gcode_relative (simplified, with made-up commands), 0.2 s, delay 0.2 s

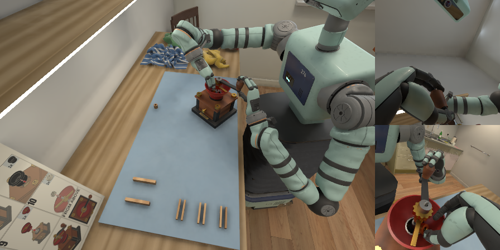R 452 -11 163, -34 -7 -94, -24 97 2, 12, tips 13 22 104, 13 57 105, 5 37 62. L 361 48 202, 30 -95 -8, -7 6 -100, 35, tips 13 -13 105, 20 -57 105, 5 -63 106. Camera 598 555 594, -6 -65 -76, -100 9 0

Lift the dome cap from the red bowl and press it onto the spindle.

T1 G91 G1 X-1.8 Y0.3 Z-4.8
T1 M100 (thumb) 0.0 -4.3 1.7
T1 M100 (index) 0.0 2.7 1.7
T2 G91 G1 X0.0 Y0.0 Z0.0 A0.0 B0.0 C0.0 S20.3
